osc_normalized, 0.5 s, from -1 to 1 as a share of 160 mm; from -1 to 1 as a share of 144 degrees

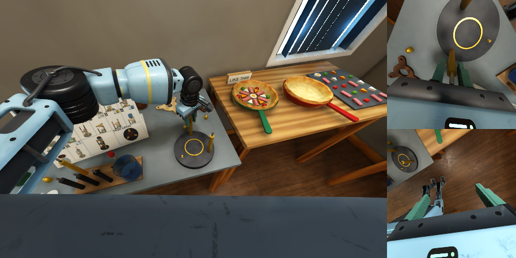R 335 -369 1268, 0 0 -100, 0 -100 0, 110. L 542 18 898, 0 0 -100, -69 72 0, 28. Base. Head 1 54. Camera 163 1 1352, 59 1 -80, 1 -100 0

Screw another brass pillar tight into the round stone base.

[0.000, 0.000, 0.000, 0.000, 0.000, 0.000, -1.00, 0.000, -0.003, 0.001, 0.001, 0.001, 0.443, 0.47, 0.000, 0.000, 0.000, 0.000, 0.000]
